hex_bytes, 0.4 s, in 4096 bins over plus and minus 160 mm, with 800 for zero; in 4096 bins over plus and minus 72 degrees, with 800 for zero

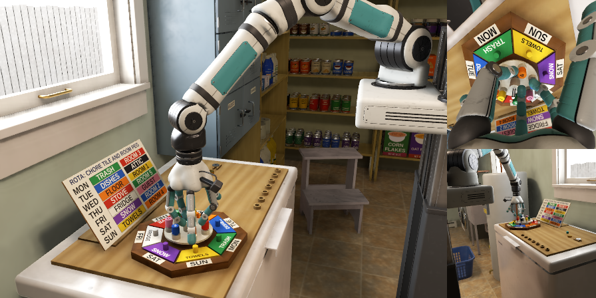R -81 464 843, 0 100 0, -97 0 24, 29, tips 0 -23 147, 113 -36 129, 13 18 147, -13 18 147, -109 -36 132. Base. Camera 568, 0 32 95, 100 1 0

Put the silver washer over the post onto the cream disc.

8067FF7CF800800800D078008008008008008008008008008008008007F47F97F8800800800
